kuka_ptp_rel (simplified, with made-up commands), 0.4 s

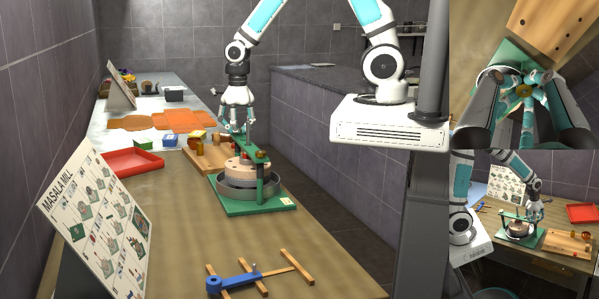R joints -5 18 125 0 38 165, 483 39 1021, 0 0 -100, -94 -35 0, 25, tips 0 -20 145, 17 -11 144, 13 16 142, -2 20 143, -20 2 144. Torso joints 777. Base. Camera 12 1288 1375, 37 -88 -30, -93 -38 -1

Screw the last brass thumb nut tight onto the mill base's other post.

PTP_REL {A1 -0.03, A2 0.11, A3 -0.03, A4 0.05, A5 -0.09, A6 -4.49}
GRIP(27.7)
SET_thumb({thumb_x 0.0, thumb_y -7.9, thumb_z 3.3})
SET_index({index_x 9.0, index_y -9.0, index_z 5.0})
SET_middle({middle_x 6.3, middle_y 3.5, middle_z 2.2})
SET_ring({ring_x -2.8, ring_y 9.2, ring_z 3.5})
SET_little({little_x -10.2, little_y 0.6, little_z 4.5})
